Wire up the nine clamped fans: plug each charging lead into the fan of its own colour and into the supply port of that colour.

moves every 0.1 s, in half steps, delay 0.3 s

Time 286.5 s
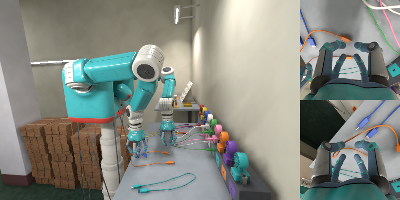C511 R478600421500600500599500484035t500476623i524500623m500524623r476500623e497494376 L516600442500600493572505569023t500519621i517500621m500483621r483500621e525512508

L492536499506528497500
L496536501502514498500t500498501i499500501m500501501r501500501e488522487
L498522502t500496500e493512493
Lt500495500i495500500m500505500
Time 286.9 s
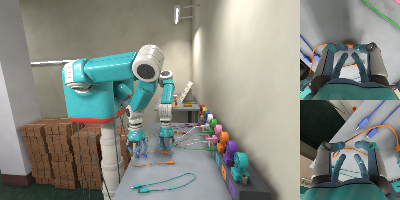C511 R478600421500600500599500484035t500476623i524500623m500524623r476500623e497494376 L514607442500600499590501544024t500519622i517500622m500482622r483500622e523516504

Lt500495500i495500500m500504500r504500500
Lt500495500m500504500r505500500
Lt500499499i498500499m500501499r502500499
Lt500493496i488500494m500512494r512500494
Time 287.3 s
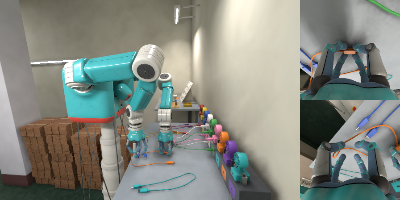C511 R478600421500600500599500484035t500476623i524500623m500524623r476500623e497494376 L514612442500600500593500538022t500517623i517500623m500483623r483500623e521519502

Lt500485491i478500487m500522487r522500487
Lt500481488i473500482m500527482r527500482
Lt500482489m500525483
L500494500
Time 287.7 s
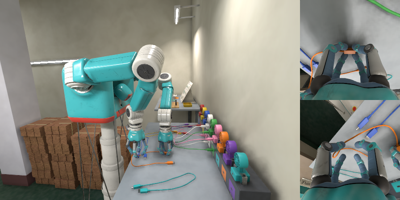C511 R478600421500600500599500484035t500476623i524500623m500524623r476500623e497494376 L514612442500600500592500538017t500515623i515500623m500485622r485500623e521519502

L508484497500498500500i476500484m500524484
L515472494500494500500
L519474491500482500500
L517482490500468500500
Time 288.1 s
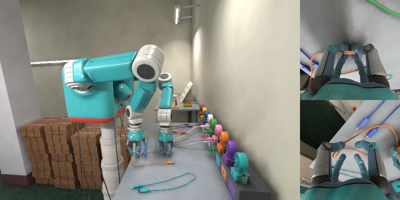C511 R478600421500600500599500484035t500476623i524500623m500524623r476500623e497494376 L514612442500600500592500538014t500514622i514500622m500486622r486500622e521519502

L517488488500460500500
L518492486500458500500
L520494485500460500500
L520496485500464500500e490502487
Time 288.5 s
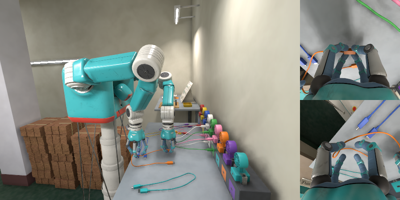C511 R478600421500600500599500484035t500476623i524500623m500524623r476500623e497494376 L518608440500600500584500553014t500514622i514500622m500486622r486500622e521518502

L524496481500476500500
L527494478500488500500
L528496486
L529496492
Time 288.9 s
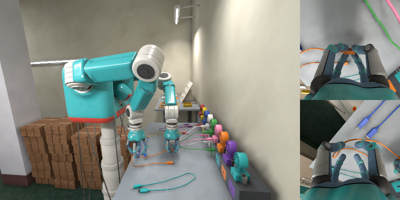C511 R478600421500600500599500484035t500476623i524500623m500524623r476500623e497494376 L522607437500600500568500574014t500514622i514500622m500486622r486500622e520518500

L530496496
L532496496
Rt500495502 L534498498
Rt500492503 L532498500500498498500
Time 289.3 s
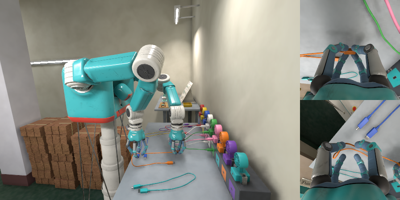C511 R478600421500600500599500484032t500479622i524500623m500524623r476500623e497494376 L529607433499600500564500577014t500514622i514500622m500486622r486500622e517521497

Rt500488504 L525496503
Rt500485505 L519496504
Rt500482506 L515496504499500496500
Rt500480506
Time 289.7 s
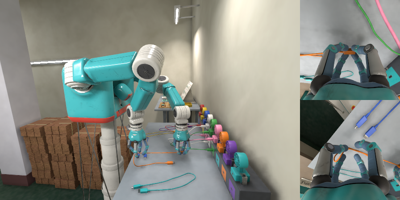C511 R479600421501600500599499484025t500486620i524500623m500524623r476500623e497493376 L534607432499600500564501577014t500514622i514500622m500486622r486500622e515523495

Rt500478506
Rt500477506
Rt500476506 L513496506t500480487i471500479m500529479r529500478
Rt500475505 L499496504t500470475i460500460m500540460r540500459
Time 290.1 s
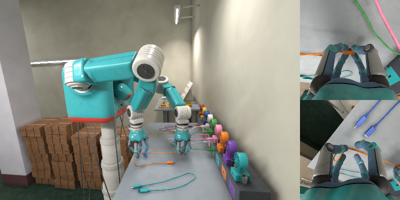C511 R479600422501600500599499484027t500484620i524500623m500524623r476500623e497493376 L534607431498600500564501577014t500514622i514500622m500486622r486500622e515523495

Rt500475505 L488496502t500468471i458500454m500542454r542500453
Rt500476504 L492496503r542500452
Lm500542454
Rt500483502
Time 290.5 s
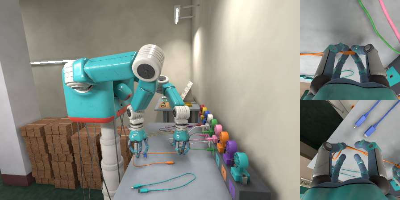C511 R479600422501600500599499484034t500477622i524500623m500524623r476500623e497493376 L532607431499600500564501577013t500513621i513500621m500487621r487500622e515523495

Rt500485502
R492498497t500486502
R506498481t500487502 L511496505501490496500
R524498465t500488502 L511496505502478498500
R532498451t500490502e476486453 L508496503500472498500
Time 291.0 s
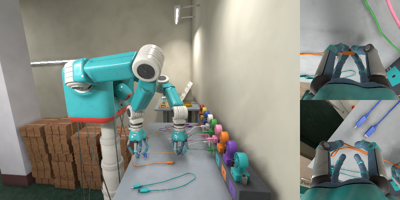C511 R479600421501600500599499484039t500472624i524500623m500524623r476500623e497493376 L530607431499600500564501577012t500512621i512500621m500487621r487500622e515522495

R533498443t500494501e465496434 L504496501500468498500e502492500
R528496438t500499500e458498427 L499496504500462500500
R526492438t500502499e452502426 L491496509498460502500
R525484446505500493500t500508499e444498425 L486496520497458504500
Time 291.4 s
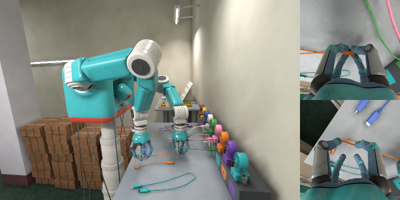C511 R486600412500600500599500484047t500464626i524500623m500524623r476500623e492491367 L532607431500600500548500588012t500512621i512500621m500487621r487500622e516522495

R524478454512500486500t500510498e434496424 L482496529497456504500t500470474i460500457
R525474462518500482500t500509498e426498427 L476496533495456507500
R528472466522500481500t500506499e421500432 L472494536493458507500
R529472476528500484500 L473494540493458507500
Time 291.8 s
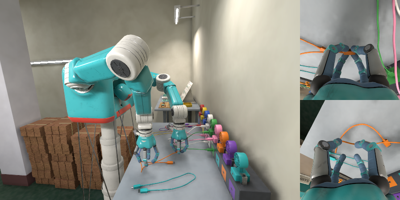C511 R492597400504600505599496484041t500470625i524500623m500524623r476500623e479490350 L530606435498600498518502598012t500512621i512500621m500487621r487500622e520519500

R530472484535502487500e439492462 L471496542493458507500
R529474490539512493500e443504467 L471498542493462507500
R528476494543524503500e448516468 L473498540491466505500
R524480499544534510500e450534470 L475496538491470505500
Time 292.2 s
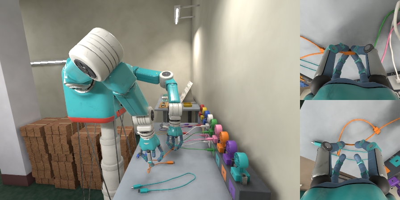C511 R497592395515596522598489483035t500475624i524500623m500524623r476500623e467489341 L525606442495600492490507599012t500512621i512500621m500487621r487500622e524516508

R517482504544538516500e454540474 L474498536493476505500
R499486508541542521500e455540478 L478498531493486505500
R485488510537544523500e459530483 L483496524494494503500m500541453r541500451
R481492507532542526500t500500499 L490498517496500502500
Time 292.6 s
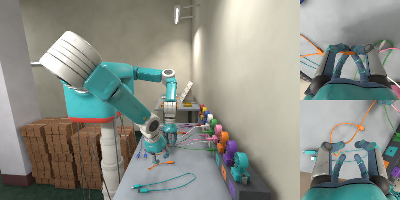C511 R503588394520586547592500461035t500475624i524500623m500524623r476500623e455492334 L519606451494599484466513593012t500512621i512500621m500487621r487500622e529513518

R488496500524540527500t500501499
R491500495515534524500 L498498502498500500500
R491500495511528523500
R492498497506516515500t500503499
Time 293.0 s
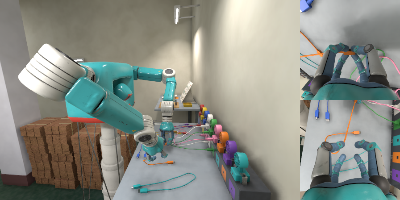C511 R501586396523576561573528438037t500474624i524500623m500524623r476500623e447499330 L516606455492598480462516591012t500512621i512500621m500487621r487500621e530512525

R496498499
R498498498500500500500t500504499
Rt500504498 L500500502
R498496500
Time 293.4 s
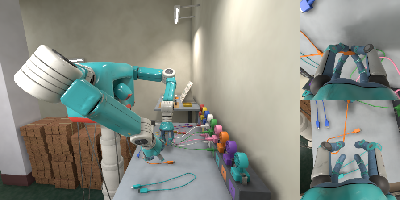C511 R500587395524574563557542429037t500474624i524500623m500524623r476500623e445499329 L516605455492597479461516591012t500512621i512500621m500487621r487500621e531513525

Rt500504498
R494496497501504504500
R491496491503510510500
R490494487504512512500t500504499
R490494487504512512500t500505498
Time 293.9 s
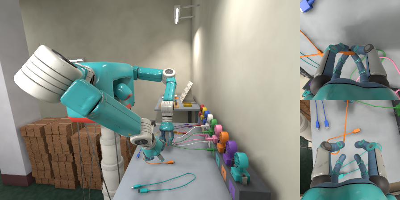C511 R501587395524574563557542429036t500475623i524500623m500524623r476500623e445499329 L516605455492597479461516591012t500512621i512500621m500487621r487500621e531513525

R490494487504512512500
R490496487504512512500t500508497
R491496489504512512500
R493496491504512512500t500510496
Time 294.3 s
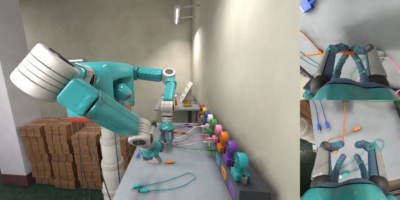C511 R499586394524574563545549425038t500473624i524500623m500524623r476500623e443498329 L516605454492597478461517591012t500512621i512500621m500487621r487500621e531513525

R495494493503508508500
Rt500511496 Li460499457m499541453r541499450
Rt500512495
Rt500513495
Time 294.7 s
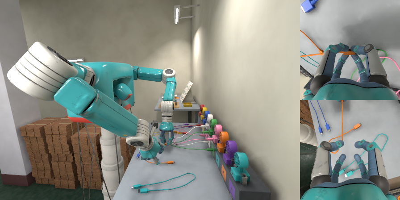C511 R498587393524574562535554423039t500472624i524500623m500524623r476500623e443498329 L515605454492597478461517591012t500512621i512500621m500487621r487500621e531513525

hold
Rt500513494 L501504508
Rt500513494 L491504491510504497500i460499458m499541453r541499450
L476506469515508494500
Rt500511495 L456508457523512489500
Rt500506497 L444510455528516486500
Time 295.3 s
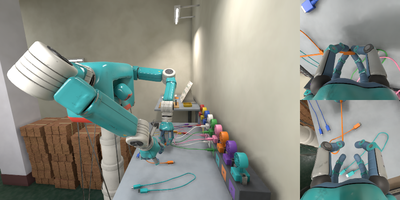C511 R498586393524574563533554423037t500474624i524500623m500524623r476500623e443498329 L515605453492597478461517591012t500512621i512500621m500487621r487500621e530513525

Rt500498501 L453518466523514489500e458510409
Rt500492504 L471526480513508494500t500475481i464499468m499537464r538499462
Rt500491504 L487518492t500489494i483499491m499518490r519499489
Rt500493503 Lt500501500i500500501m500500501r500500501
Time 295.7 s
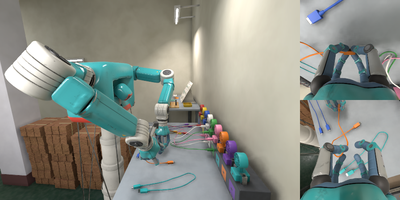C511 R498586392524574563533554423025t500486619i524500623m500524623r476500623e442497328 L507607446497600494470505595012t500512621i512500621m500487621r487500621e525514508

L498498500t500502500i501500500m500498500r498500500
Lt500502499i502500499m500498499r498500499
Lt500503499i503500499m500497499r497500499
Lt500506501i507500500m500494500r493500500
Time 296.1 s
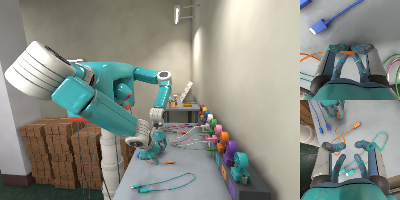C511 R498586392524574563533555423034t500477623i524500623m500524623r476500623e442497328 L504611443500600500474500596016t500515622i514500622m500485623r485500623e521516501

Lt500508502i508500501m500492501r492500501
Lt500506502i507500501
Lt500503501i503500501m500497501r497500501
hold
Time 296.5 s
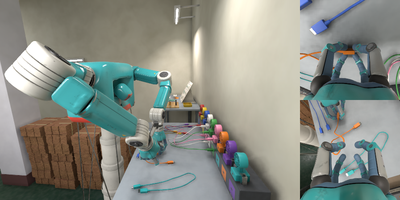C511 R498586392524574563533554423034t500476623i524500623m500524623r476500623e442497328 L504611443500600500474500596023t500518621i518500622m500482622r482500622e521516501

hold
L500496500t500503500i503500500m500497500r497500500
L500478498
L499456496500502498500
L505454489498514496500
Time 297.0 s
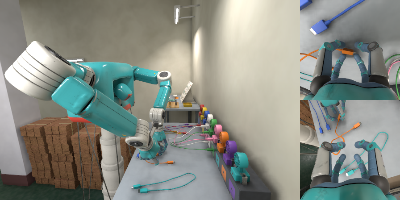C511 R498586392524574563533554423034t500476623i524500623m500524623r476500623e442497328 L504611443500600500474500596034t500524623i524500623m500476623r476500623e521516501

R498498500 L510462481498530496500
L515476472497542494500
L519486463495548493500
L521494461491554493500
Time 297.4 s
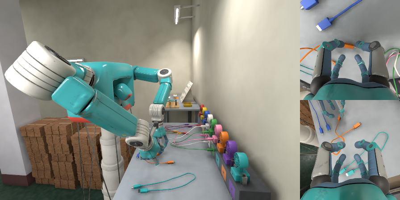C511 R498586392524574563533554423034t500476623i524500623m500524623r476500623e442497328 L504605442501600499478501598040t500527623i526500623m500473623r473500623e522512501

L521498461491558493500e493504489
L521500461491562493500e493510491
L523498459489560495500e493510491
L523498461490556497500e493516495
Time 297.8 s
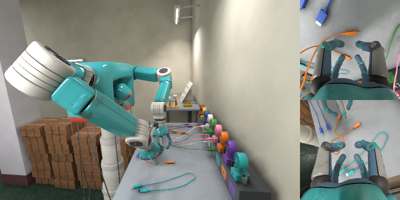C511 R498586392524574563533554423034t500476623i524500623m500524623r476500623e442497328 L508601435504600494513505599040t500527623i526500623m500473623r473500623e520511499

L522500465492550497500
L520500465492542497500
L518498467494534499500
L511498478496520501500
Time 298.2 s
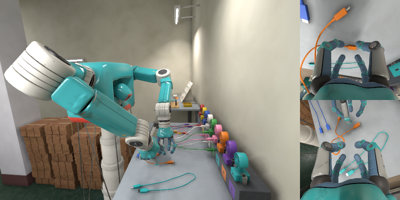C511 R498586392524574563533554423034t500476623i524500623m500524623r476500623e442498328 L514602425502599484558511581040t500527623i526500623m500473623r473500623e518515496

L503498492498508500500
hold
hold
hold
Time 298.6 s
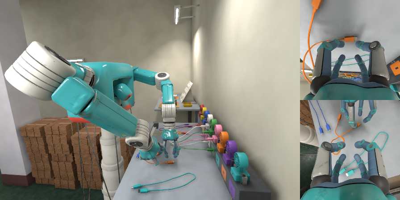C511 R498586392524574563533554423034t500476623i524500623m500524623r476500623e442498328 L517602419499598481573514567040t500527623i526500623m500473623r473500623e517518495

hold
Le501518508
L498500502e502528512
L497516504502492500500m500501500r501500500e494530503
L495534505506484499500
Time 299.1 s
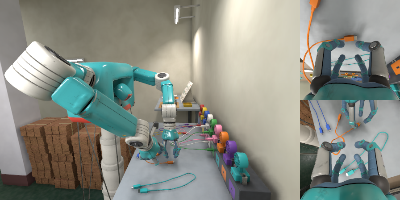C511 R498586392524574563533554423034t500476623i524500623m500524623r476500623e442498328 L517602419499598480574514566040t500527623i526500623m500473623r473500623e517518495

L495540505506484499500
L494536503506486499500t500498500i498500500m500502500r502500500
L499524504504490499500t500496499i495500498m500506498r506500498e485526496
L497512506504496499500t500499500i499500500m500501500r501500500e492524501
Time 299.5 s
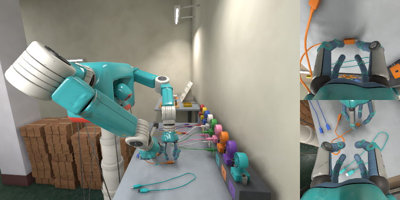C511 R498586392524574563533554423034t500476623i524500623m500524623r476500623e442498328 L517607419500599483569512572040t500527623i526500623m500474623r474500623e514526495

L499504506t500496500i496500500m500504500r504500500
Lt500497501i498500501m500503501r503500501
Li497500501
Lt500497501i497500501m500504500r504500500
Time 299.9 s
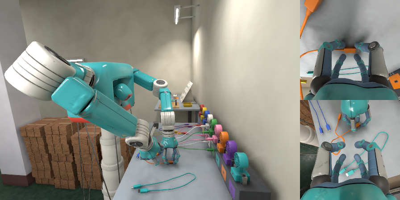C511 R498586392524574563533554423034t500476623i524500623m500524623r476500623e442498328 L517612420502599486564510576033t500523622i524500622m500477622r477500622e512530494

Lt500496500i496500500m500505500r505500500
Lt500495500i496500500m500505500r505500500
L498502498t500499500i495500500m500501500r501500500
Lt500494498i492500497m500509496r509500496
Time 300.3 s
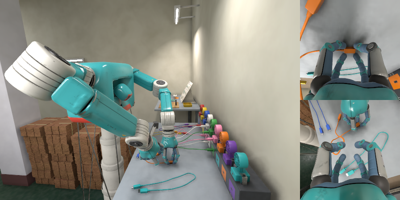C511 R498586392524574563533554423034t500476623i524500623m500524623r476500623e442498328 L517612421502599486564509576028t500521623i521500623m500480623r480500623e512529495

Lt500487493i482500490m500520489r520500489
Lt500480489i473500483m500528482r528500482
L497486508500500502500t500481489
L499468520500496502500i473500483m500524484r524500484
L506466529501484504500t500483490i475500484m500523485r523500485
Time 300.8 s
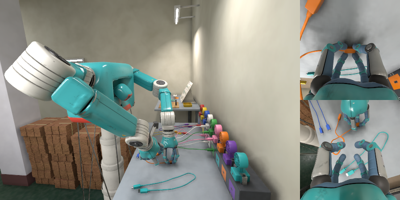C511 R498586392524574563533554423034t500476623i524500623m500524623r476500623e442498328 L517612421502599486564509576020t500517623i518500623m500484622r484500622e512530494

L509474537501470506500t500488493i481500489m500517490r517500490
L512482545503458510500
L514488547504452512500t500488494i481500490
L510492549502448514500
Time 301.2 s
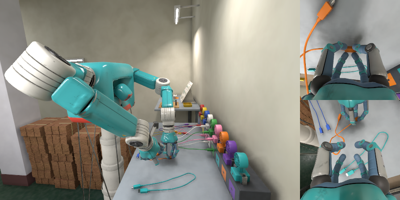C511 R498586392524574563533554423034t500476623i524500623m500524623r476500623e442498328 L518606427501599487554511583018t500517622i518500623m500486622r485500622e518526501

L505494554500444514500e525498555
L499498555498442514500e524498559
L495498553498442514500
L489498552498446512500
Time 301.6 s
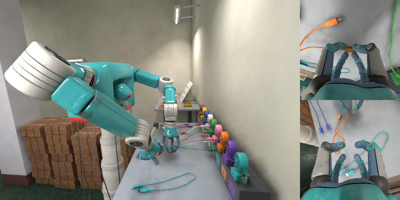C511 R498586392524574563533555423034t500476623i524500623m500524623r476500623e442498328 L520605437496599487517513598018t500517622i518500623m500485622r485500622e524525512

L484498548495452511500
L484500546495460509500
L483500542497468506500
L487498528499482504500
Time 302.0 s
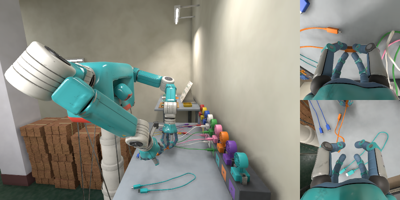C511 R498586392524574563533555423034t500476623i524500623m500524623r476500623e442498328 L518605448493598482476515596018t500517622i518500623m500485622r485500622e528526525

L493498511
hold
L498498500500500500500
hold
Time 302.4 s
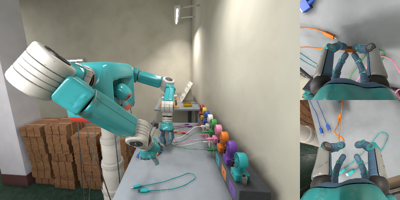C511 R498586392524574563533554423035t500476623i524500623m500524623r476500623e442498328 L516605454492598480462516591018t500517622i518500623m500485622r485500622e528527533

hold
hold
hold
hold
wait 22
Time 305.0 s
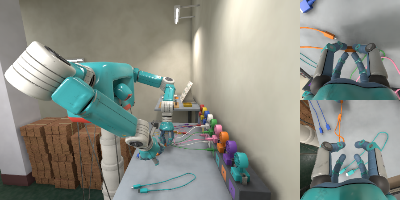C511 R498586392524574563533554423035t500476623i524500623m500524623r476500623e442498328 L516605454492598480462516591018t500517622i518500623m500485622r485500622e528527533

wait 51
R498498496 L501496504
R495498491 L503496510
R494496489 L504498512
R495496491 L501498510
R495498495 L501498508
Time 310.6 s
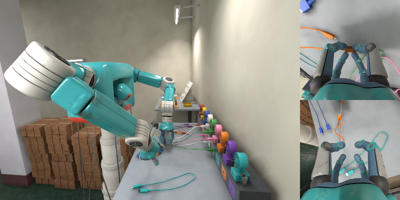C511 R498586391524574563533554423035t500476623i524500623m500524623r476500623e441498328 L516605455492598480462516591018t500517622i518500623m500485622r485500622e528527534

R495498495 L503498508
hold
R498498496 L501498504
Lt500486493i479500489m500519489r518500489
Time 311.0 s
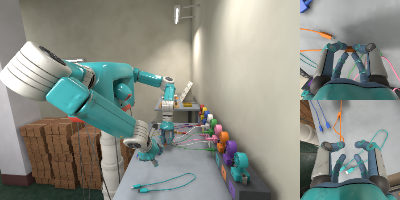C511 R497586389524574563533554423035t500475623i524500623m500524623r476500623e440498328 L517605457492598479462516591018t500517622i518500623m500485622r485500622e529527535

Rt500502499
Lt500484492i477500487m500521487r521500487
Rt500503499 Lt500483491i474500484m500523484r523500485
Lt500482490i473500483m500525483r525500484
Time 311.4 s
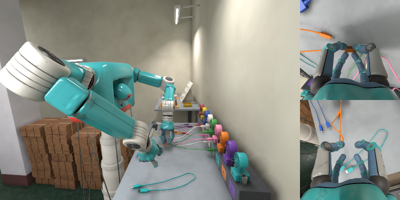C511 R497586389524574563533554423037t500474624i524500623m500524623r476500623e439498328 L517605457492598479462516591018t500517622i518500623m500486622r485500622e529527536

Rt500503499
Rt500503499
Rt500504499
hold
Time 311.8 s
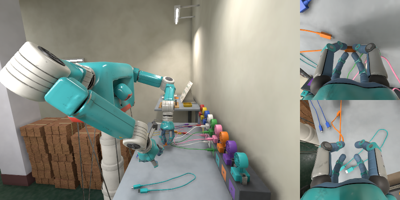C511 R497586389524574563533554423036t500475624i524500623m500524623r476500623e439498328 L517605457492598479462516591018t500517622i518500623m500486622r486500622e529527536

Rt500504498
hold
hold
hold
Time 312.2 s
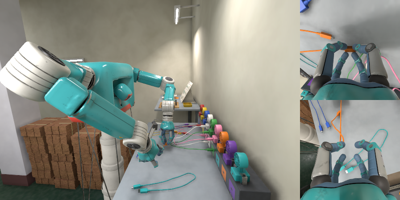C511 R497586389524574563533554423035t500476624i524500623m500524623r476500623e439498328 L517605457492598479462516591018t500517622i518500623m500486622r486500622e529527536

R498496498
hold
hold
Rt500503499
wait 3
Rt500502499
Rt500498501 Lt500487494i480500490m500517490r517500490
